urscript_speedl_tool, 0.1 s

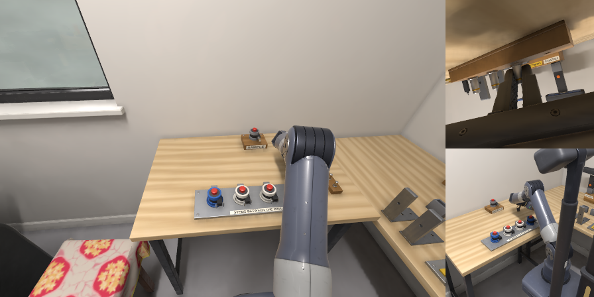R 434 545 555, 85 47 -24, 28 0 96, 9. Base. Camera 584, 0 62 78, 100 0 0

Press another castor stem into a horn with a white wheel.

speedl(in_tool([-0.067, -0.006, -0.040, 0.00, 0.00, 0.00]), a=5)
rq_move(255)
set_base([0.000, 0.000, 0.00])
